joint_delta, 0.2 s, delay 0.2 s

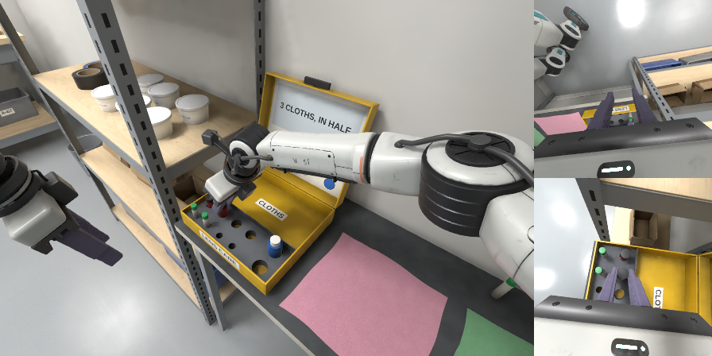R joints 87 -6 -108 53 -86 48 10, 596 140 68, 28 35 -89, 78 -63 0, 24. L joints 78 80 -73 127 89 -80 7, 396 296 164, 20 -17 -97, 63 77 0, 43. Torso joints 373. Base. Head 3 41. Camera 154 4 550, 75 4 -66, 5 -100 0

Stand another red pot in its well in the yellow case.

R490497496493496492498496 B500500500 E500500
